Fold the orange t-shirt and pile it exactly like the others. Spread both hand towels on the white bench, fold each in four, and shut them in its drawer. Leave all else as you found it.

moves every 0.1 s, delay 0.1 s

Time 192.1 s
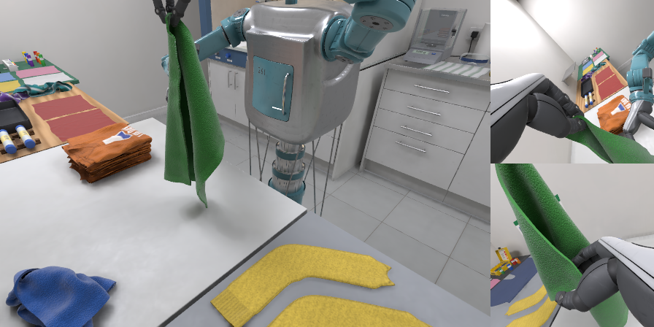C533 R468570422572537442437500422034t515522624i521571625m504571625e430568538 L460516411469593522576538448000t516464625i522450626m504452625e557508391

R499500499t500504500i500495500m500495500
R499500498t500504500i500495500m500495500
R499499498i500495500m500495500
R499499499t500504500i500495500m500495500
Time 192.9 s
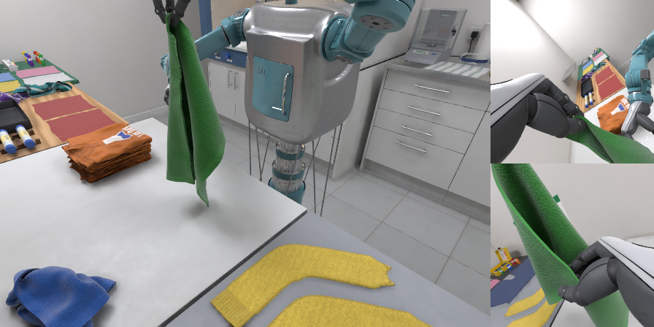C533 R467570421572537442437500422011t516532624i521559626m504558625e430568537 L460516411469593522576538448000t516464625i522450626m504452625e557508391

R499500499t499504500i500494500m500495500
R499500499t499504500i500494500m500495500
R499500498t500504500i500494499m500495500
Rt500505500i500494498m500495500
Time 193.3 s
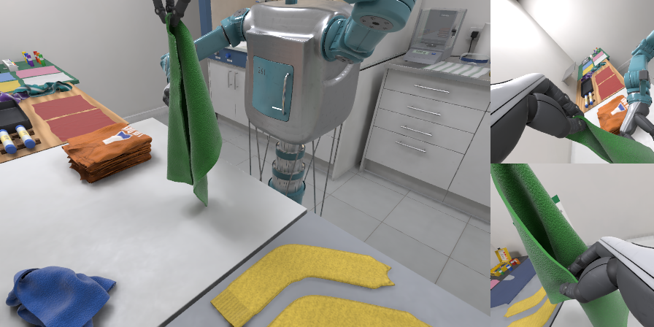C533 R467570421572537442437500422001t515536624i522553626m504552626e430567537 L460516411469593522576538448000t516464625i522450626m504452625e557508391

Rt500506500m500495500
Rt500503499i499498499m500499499
Rt501508497i499495498m500497498
Rt501513496i498491497m500495497
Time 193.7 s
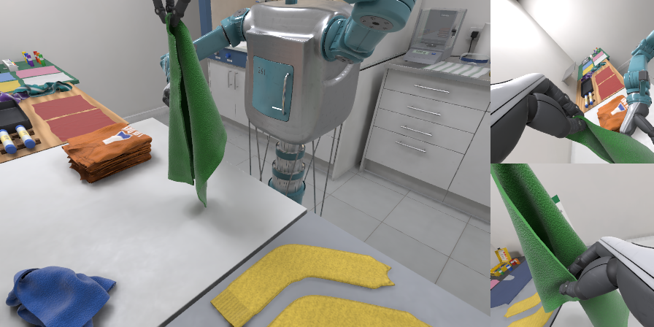C533 R466570420572537442437500422000t514536625i522551626m504550626e430567537 L460516411469593522576538448000t516464625i522450626m504452625e557508391

Rt502515495i499490496m500494497
hold
hold
Ri498491497
